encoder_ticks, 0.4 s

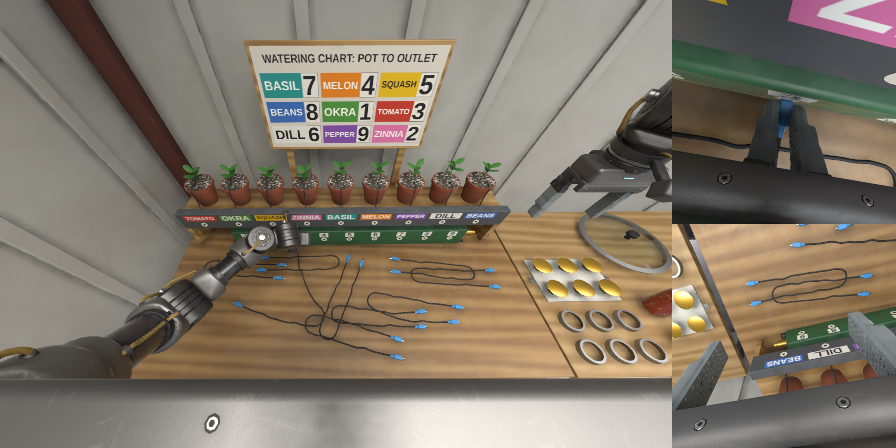R joints -24 132 17 115 -61 28 137, 427 -467 441, 0 0 -100, 0 100 0, 110. L joints 32 16 -46 79 -33 -66 -102, 607 146 57, 49 1 -87, 1 -100 -1, 12. Torso joints 914. Base. Head 0 52. Camera 125 0 783, 62 0 -79, 0 -100 0
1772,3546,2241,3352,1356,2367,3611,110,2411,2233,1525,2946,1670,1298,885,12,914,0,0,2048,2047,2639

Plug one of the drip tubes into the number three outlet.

1772,3546,2241,3352,1356,2367,3610,110,2412,2233,1524,2945,1671,1299,884,27,914,0,0,2048,2047,2639
